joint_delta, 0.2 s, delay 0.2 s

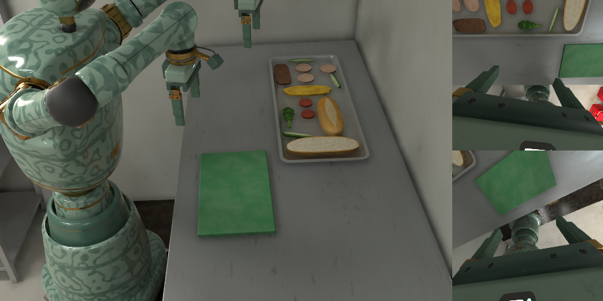R joints 135 34 -96 102 -101 119 -152, 455 -135 1105, 0 0 -100, 0 -100 0, 110. L joints 131 42 -96 87 159 -132 95, 528 247 1110, 0 0 -100, 0 -100 0, 110. Torso joints 240. Base. Camera 832 -1117 1774, -23 76 -61, 97 24 -6

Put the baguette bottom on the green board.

L500501500501500500500500 B531524454
